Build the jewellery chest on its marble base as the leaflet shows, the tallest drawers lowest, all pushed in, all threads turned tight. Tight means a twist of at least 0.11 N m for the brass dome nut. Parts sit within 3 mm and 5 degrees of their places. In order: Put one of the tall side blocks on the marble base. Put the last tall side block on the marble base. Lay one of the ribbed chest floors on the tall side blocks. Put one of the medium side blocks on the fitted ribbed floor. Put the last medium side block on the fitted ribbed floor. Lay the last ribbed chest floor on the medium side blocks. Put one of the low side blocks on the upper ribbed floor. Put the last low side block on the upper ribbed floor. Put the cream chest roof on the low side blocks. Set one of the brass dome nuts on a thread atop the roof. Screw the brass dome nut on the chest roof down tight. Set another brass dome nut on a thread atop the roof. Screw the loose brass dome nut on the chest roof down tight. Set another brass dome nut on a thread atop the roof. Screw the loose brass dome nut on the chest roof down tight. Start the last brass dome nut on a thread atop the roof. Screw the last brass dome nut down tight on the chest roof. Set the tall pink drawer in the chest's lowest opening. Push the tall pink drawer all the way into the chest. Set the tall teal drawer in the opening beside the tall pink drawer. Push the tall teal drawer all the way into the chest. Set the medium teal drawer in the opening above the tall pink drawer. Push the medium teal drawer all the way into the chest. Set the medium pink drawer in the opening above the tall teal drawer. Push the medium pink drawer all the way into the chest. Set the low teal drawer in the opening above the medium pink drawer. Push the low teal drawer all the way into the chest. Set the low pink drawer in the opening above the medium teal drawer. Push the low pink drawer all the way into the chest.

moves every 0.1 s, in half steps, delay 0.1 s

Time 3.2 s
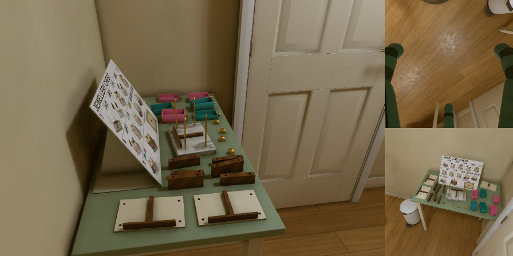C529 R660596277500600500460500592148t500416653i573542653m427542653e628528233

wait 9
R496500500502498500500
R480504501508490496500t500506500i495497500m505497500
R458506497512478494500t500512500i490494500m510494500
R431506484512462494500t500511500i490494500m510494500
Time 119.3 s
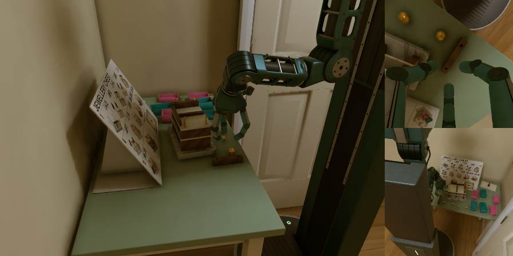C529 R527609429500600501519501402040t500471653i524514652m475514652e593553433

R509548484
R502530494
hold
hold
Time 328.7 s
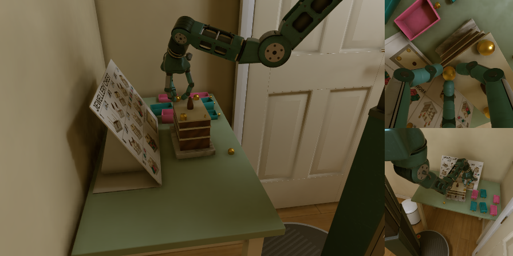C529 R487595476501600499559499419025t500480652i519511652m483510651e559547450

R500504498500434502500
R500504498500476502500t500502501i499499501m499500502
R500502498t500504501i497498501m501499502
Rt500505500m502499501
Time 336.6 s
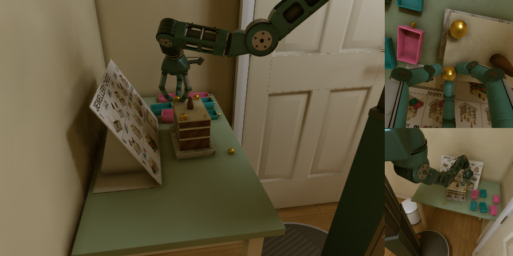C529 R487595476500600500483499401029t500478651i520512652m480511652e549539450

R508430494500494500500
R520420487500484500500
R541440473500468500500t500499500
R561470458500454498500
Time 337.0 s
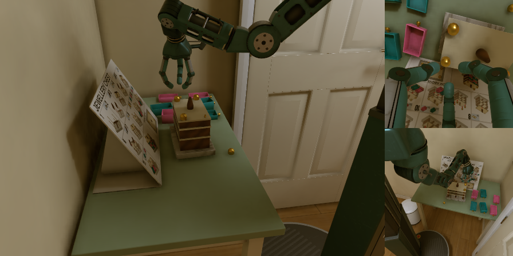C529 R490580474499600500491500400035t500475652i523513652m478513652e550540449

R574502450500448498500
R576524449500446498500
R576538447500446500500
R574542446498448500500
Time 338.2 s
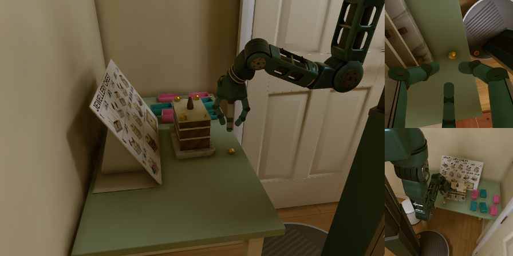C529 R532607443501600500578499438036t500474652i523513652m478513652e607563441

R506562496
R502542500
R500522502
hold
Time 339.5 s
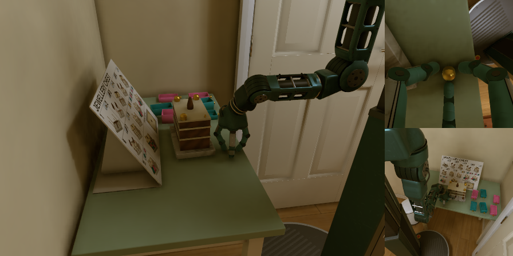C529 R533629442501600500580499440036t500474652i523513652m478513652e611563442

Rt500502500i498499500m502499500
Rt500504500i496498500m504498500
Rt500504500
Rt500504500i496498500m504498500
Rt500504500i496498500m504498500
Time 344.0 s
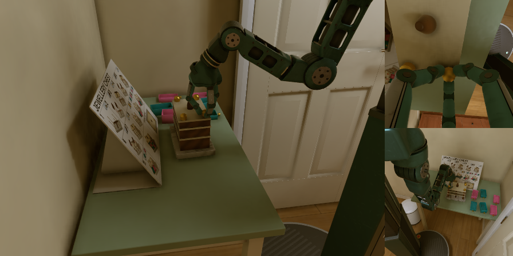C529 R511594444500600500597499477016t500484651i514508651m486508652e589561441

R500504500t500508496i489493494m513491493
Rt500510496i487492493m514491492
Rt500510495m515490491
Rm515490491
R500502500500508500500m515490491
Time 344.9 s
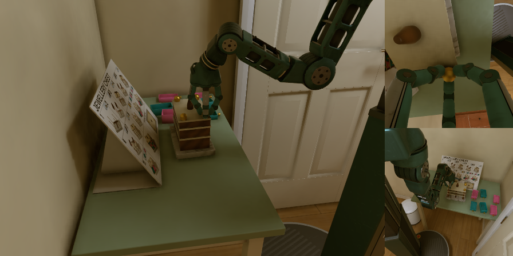C529 R511595444500600499585499447016t500484651i514508651m486508652e587561440

R498498500502610500500
R498498500502602500500t500508497i489494495m512492494
R498498500500566500500t500503499i496498498m504497498
R498498500500518500500t500499500i501500500m499500500
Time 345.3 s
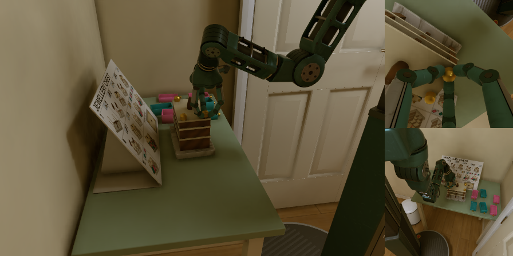C529 R511595444500600500517500402016t500484651i514508652m486508652e577557436

R498498502500460500500m499501500
R498496502500414498500t500498500i501501500m499501500
R498496502500394498500m498501499
R498498500500390500500i500500499
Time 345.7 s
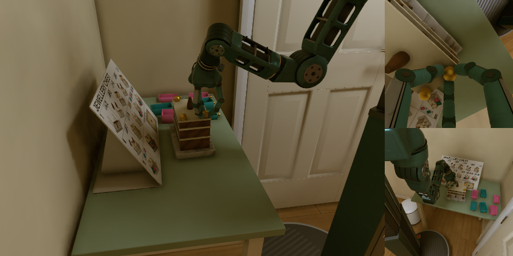C529 R511594444501600500551500414021t500482652i517510652m484509652e580558437

R502502500498390502500
R504502500500398502500t500501501i501500500m501499501
R502502500500436502500t500503501m502499501
Rt500504501m503498501
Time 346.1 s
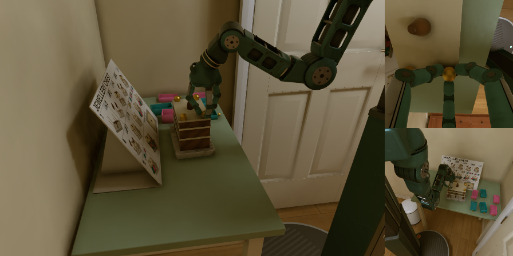C529 R511594444500600500596500473022t500482652i517510652m483510652e588561440

Rt500505500m499500500
R502502500500508500500t500502499i499499500m503499499
R500500502500544498500t500505497i494497497m507496496
R500498502500584498500t500505497i493496497m508495496
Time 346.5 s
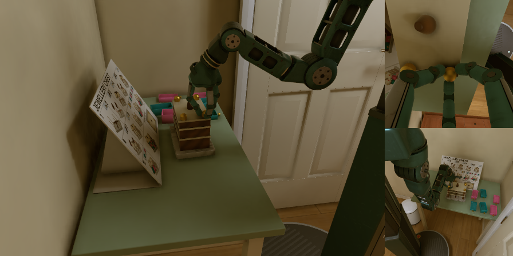C529 R511595444500600500596500471020t500484653i517510652m484509652e589561441

R498498502500606500500t500507497i493496497
R500498502502610500500t500508497i493496497m509495496
R502498500502610500500t500509496i491495496m510494495
R502500498500602500500t500507497i493496497m508495496
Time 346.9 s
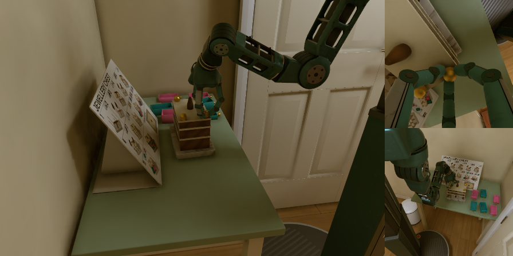C529 R511595444500600500549500413017t500485652i516509651m485509652e582559438

R502500498500564500500t500502499i498499499m503498499
R500498498500518500500t500499500i501500500m499501500
R500498500500458500500t500499500i501501500m498501500
R498496500500412500500t500498500i502501500m498501500
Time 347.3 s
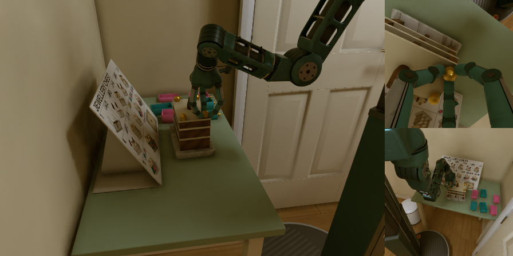C529 R511595444500600500514500401018t500484653i516509652m485509652e576557436

R498496500500392500500t500498500i502501500m497501500
R498498500500390500500t500498500i502501500
R502502502500392500500m499500500
R504504500500398502500t500504500i499499501m502499501
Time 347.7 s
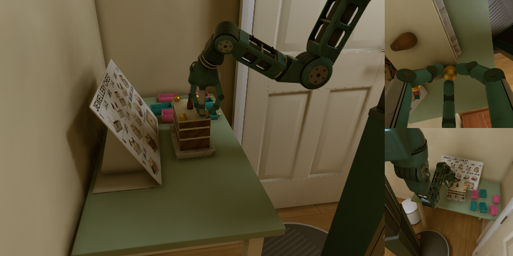C529 R510594444501600500581499442024t500481653i519511652m482510652e584560439

R502502500500436502500t500506500i497498501m504498501
Rm504498500
R502502500t500500499i495497500m505497499
R502502500500508500500i495497500m501499499
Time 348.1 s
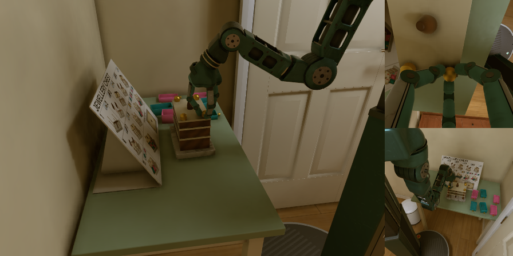C529 R510594444500600500597500477019t500485654i517510653m484509653e589561441

R500500500500546500500t500503499i499499499m502499499
R498498502500586500500t500509497i494496496m508495496
R498498502500606500500t500513495i489493493m514492493
R498498500500608500500t500516492i484490490m518489489
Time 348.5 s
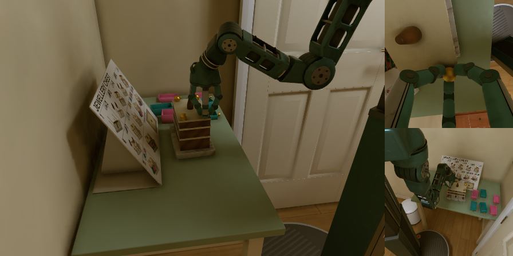C529 R511594444500600500579500439017t500485653i515509652m484509653e587561440

R500500498500610500500t500514493m518489489
R500500498500602500500t500510495i488493494m514492493
R500498496500566500500t500503498i496498498m505497498
R498498496500518500500t500499500i501500500m499500500
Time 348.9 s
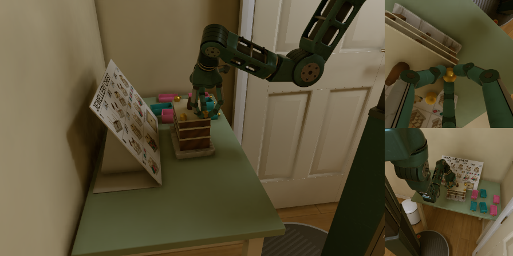C529 R511595445500600500517500401016t500486653i515509652m485509653e577557437

R498498498500458500500t500499500i501501500m499501500
R498496500500412498500t500499500i502501500m498501500
R498496500500392500500t500499500i502501500m497502500
R498498500500390500500t500494500i504502500m496502500
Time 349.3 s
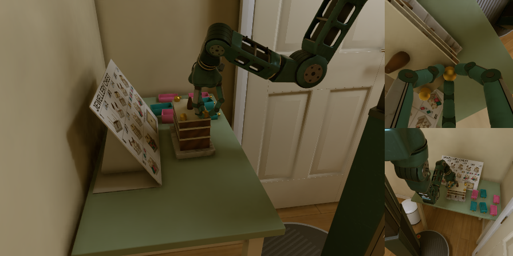C529 R511594444501600500551500414021t500483653i517510653m483510653e580558437

R500502500500390500500m498501500
R504504500500398502500t500505499i497498500m504498500
R504502500500436502500t500507499
R502502500m505497500
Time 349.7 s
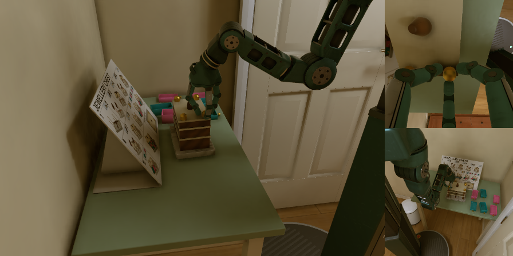C529 R511594444500600500596500473023t500482653i518511653m483510653e588561440

Rt500500499i495497500
R502502500498508500500i495497500m501499499
R500500502498546500500t500504498i496498498m505497497
R498498502500586498500t500509497i492495495m511494495
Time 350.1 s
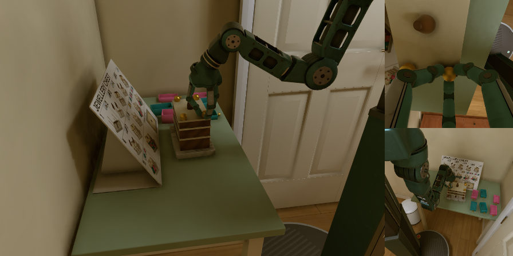C529 R511595444500600500596500471018t500483652i515509653m484509653e589561441

R496498502500606500500t500512495i489493493m514491493
R498498500502608500500t500513494i487492492m515491491
R500498500502610500500t500513494i485491491m516490490
R500500498500602500500t500510496i488493493m513492493
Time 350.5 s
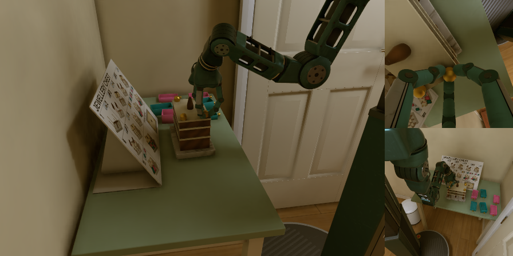C529 R511595444500600500550500413016t500485652i514508652m486508652e583559438

R500498498500566500500t500503498i496498498m504497498
R500498498500518500500t500499500i501500500m499500500
R498498500500458500500t500499500i501501500m498501500
R498496500500414498500t500498500i501501500m498501500
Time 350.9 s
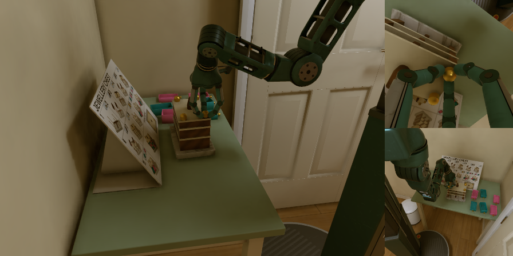C529 R511595444500600500517500402018t500483652i516509653m485509653e576557436

R500496502500394500500t500498500i501501500m497501500
R500498502500390500500t500496499i502501499m497502500
R500502500500390500500t500497500i502501499
R502504500500398502500t500503501i497498500m503498500
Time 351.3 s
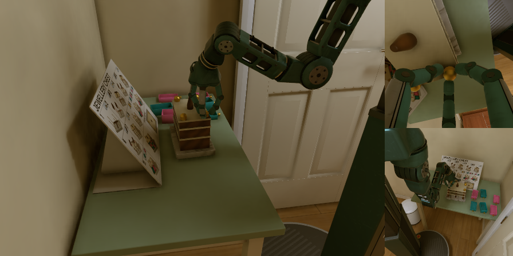C529 R510594444501600500581499442024t500480652i518510652m482510653e585560439

R502502500500436502500t500504501m505497500
Rt500505500
Rt500506500m501500500
R502502500t500502499i498499499m503498499
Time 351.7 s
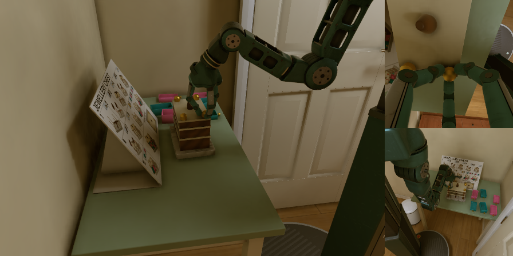C529 R511594444500600500597500477019t500484653i516509653m484509653e589561441

Rt500506497i491495496m509495496
Rt500510494i485491492m515491492
Rt500513493i482490490m518490489
hold
R500498500500524500500
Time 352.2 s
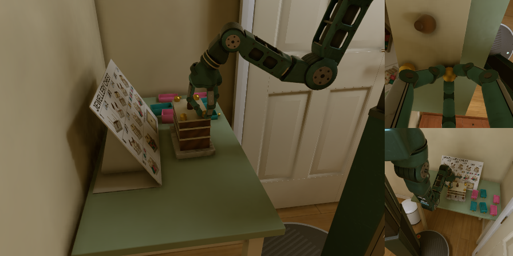C529 R511595444500600500597500476016t500485652i515508652m486508653e589561441

R498496502498566500500
R498496502498598500500
R498496502500608500500
R500498500502610500500
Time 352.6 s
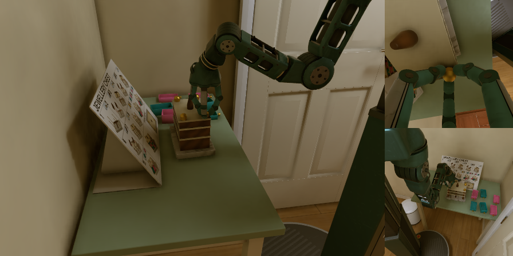C529 R511595444500600499573499432015t500485652i514508652m485508653e586560439

R500498498502608500500
R500498498502586500500t500506497i491495496m509495496
R500498498500542500500t500501500i499500500m500500501
R498498500500488500500t500499500i501500500m499501500
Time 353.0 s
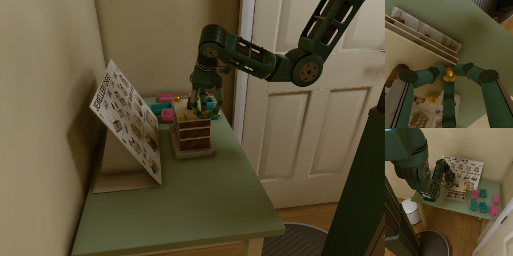C529 R511595444500600500514500401016t500485652i515509653m485509653e576557436

R498496500500434500500t500499500i501501500m499501500
R498496502500400500500t500498499i501501499m498501499
R498498502500390500500t500498499i502501499m497501499
R500500500500390500500t500497499i503502499m497502499
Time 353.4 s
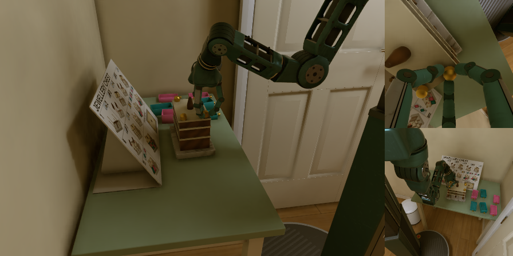C529 R510594444501600500560500420021t500482652i517510653m483510653e581559438

R504502500500392500500t500498500m498501500
R504504500500416502500t500504500i496498500m504498500
R502504500500458502500t500503500i496498500m504498500
Rt500504500m504498500
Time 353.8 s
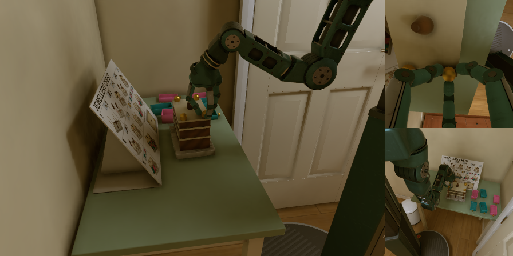C529 R511594444500600500596500472025t500481652i519511652m482510652e589561441

Rt500499500i496498500m501500500
R500500500498526500500i496498500
R498498502498568498500t500502499i498499498m504498498
R498498502500598500500t500508497i492496495m510494495
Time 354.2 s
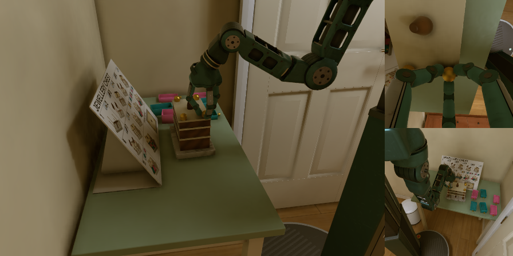C529 R511595444500600499593500464019t500482652i515509653m484509653e589561441

R498498500502608500500t500511496i489493493m514492493
R498498500502610500500t500510496i487493493m515491492
R498500498500610500500t500510495i486492492m516491491
R500498498500586500500t500505498i493496497m508495496
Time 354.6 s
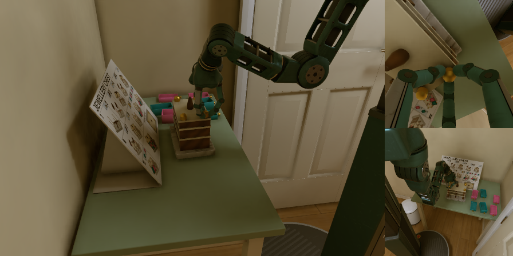C529 R511595444500600500540500408016t500485652i514508651m485509652e581559438

R498498498500542500500t500499500i500500501m499500500
R498498500500488500500t500499500i501501500m499501500
R498496500500434500500t500498500i501501500m498501500
R498496500500400498500t500498500i501501499m498501500
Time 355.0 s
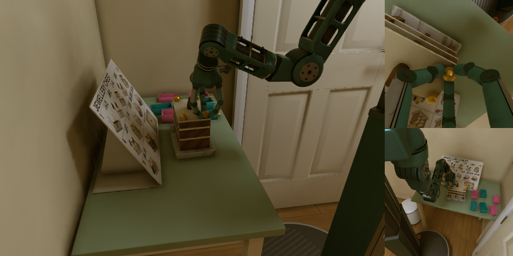C529 R511595444500600500525500403020t500483652i516509652m484509652e577557436

R498498502500390500500i501501499m498501500
R498500502500390502500
R502502500500390502500
R504502500500416502500t500504501i497498501m504498500
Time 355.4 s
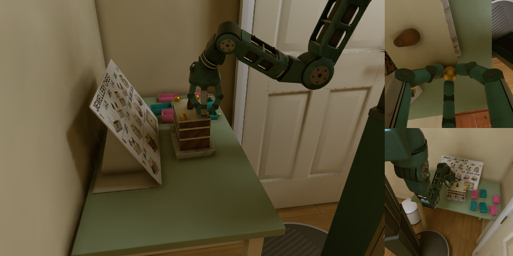C529 R510594444500600500587499451023t500481652i518510652m482510652e586560439

R502502500500460500500t500504500i498499501
Rt500505500i497498501m504497500
Rt500500499i496497500m500500499
R500502500500524500500t500504498i495497497m505497497
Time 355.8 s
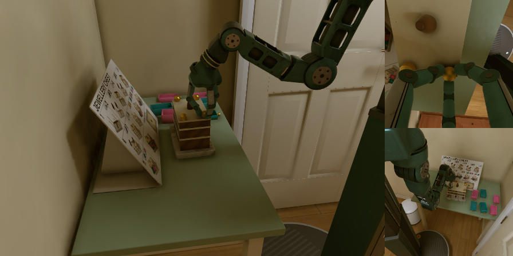C529 R511594444500600500597500477019t500484653i516509653m484509653e589561441

R500500502500568500500t500509496i490494494m511493494
R498498502500598500500t500510496i489494494m513493494
R498498500500608500500t500510496i489494494m513492494
R500498500502608500500t500511495i487492493m514492493
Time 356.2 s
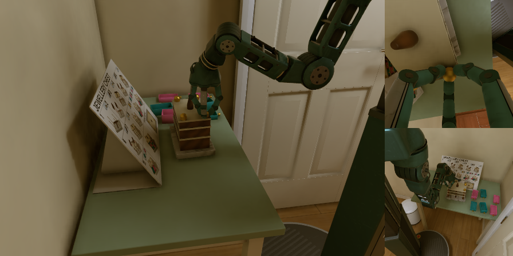C529 R511595444500600499573499432016t500485652i515508652m485509652e586560439

R502500498502608500500t500512494i485491491m515491491
R502500498500586500500t500506497i492496496m508495496
R500500498500544500500t500499500i500500501m499500500
R500498500500488500500i501501500
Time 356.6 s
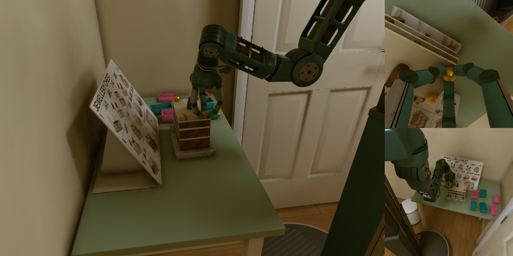C529 R511595444500600500514500401016t500485652i515509652m485509652e576557436

R498496500500434500500t500498500i501501500m498501500
R498496502500400500500t500498500i502501499m498501500
R498498502500390500500t500498500m498501500
R500500500500390500500t500498500i502501499
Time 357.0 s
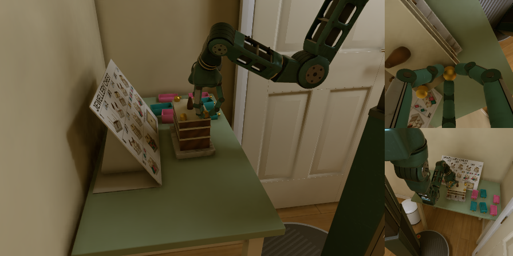C529 R510594444500600500560500420022t500482653i517510653m483510652e581559438

R502502500500390500500
R502502500500414502500t500505500i496498500m504498500
R502502500500458502500i497498501
Rt500505500i497498500m504498500
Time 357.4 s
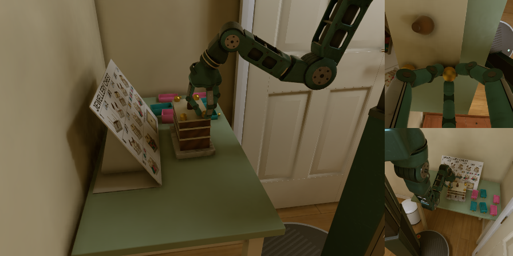C529 R511594444500600500597500476021t500483653i517510652m483510652e589561441

Rt500500499i496497500m500500499
R502502500500526500500t500505498i495497498m505497498
R500500502500568500500t500510495i490494494m511494494
R498498500500598500500t500511495i489494494m513493494
